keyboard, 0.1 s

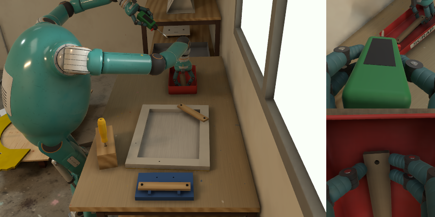R 66 845 1608, -2 100 1, -100 -2 1, 27, tips 0 -26 145, 12 17 146, -12 18 146. L -115 574 1878, 76 57 -32, -59 38 -71, 35, tips 0 26 144, 12 -26 146, -12 -26 146. Base. Camera 870, -3 52 85, 100 5 0

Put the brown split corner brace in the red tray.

R> x14 L> x15
